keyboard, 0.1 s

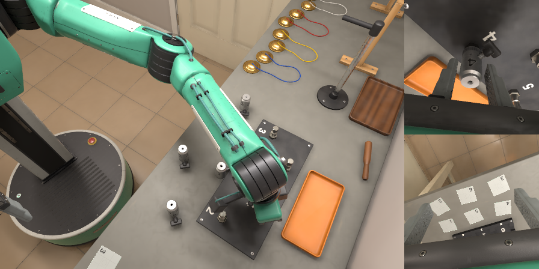R -337 454 75, 0 100 0, 70 0 72, 110. L 144 636 187, 25 97 4, -13 0 99, 37. Camera 694, 0 86 51, 100 1 0

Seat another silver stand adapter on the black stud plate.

L> a1 r12
